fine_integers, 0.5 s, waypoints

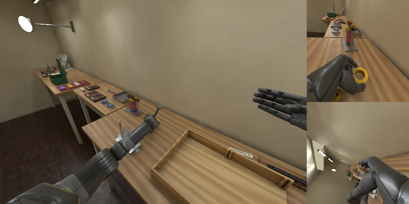R 453 -113 455, -14 98 15, 98 15 -11, 96, tips 15 -12 123, 21 106 124, 4 106 125, -13 107 122, -28 104 102. L 706 347 46, 68 -18 -71, -26 -97 0, 33, tips 15 -13 124, 14 -79 125, 6 -44 66, -9 -40 59, -21 -40 53. Base. Head 27 29. Camera 75 41 597, 78 39 -49, 45 -89 0
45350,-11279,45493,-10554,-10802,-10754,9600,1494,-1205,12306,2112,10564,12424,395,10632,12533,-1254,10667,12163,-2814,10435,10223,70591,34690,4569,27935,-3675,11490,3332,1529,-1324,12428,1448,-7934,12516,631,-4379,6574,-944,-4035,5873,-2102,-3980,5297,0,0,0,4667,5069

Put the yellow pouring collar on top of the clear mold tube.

45351,-11261,45485,-10559,-10814,-10749,9600,1492,-1201,12307,2112,10563,12425,393,10631,12533,-1256,10666,12163,-2816,10435,10224,66606,36001,14775,27916,-3674,11480,1845,1610,-3158,12143,1625,-6196,12246,631,-4479,6274,-1045,-4194,5587,-2061,-3984,5273,1,5,3,4667,5072
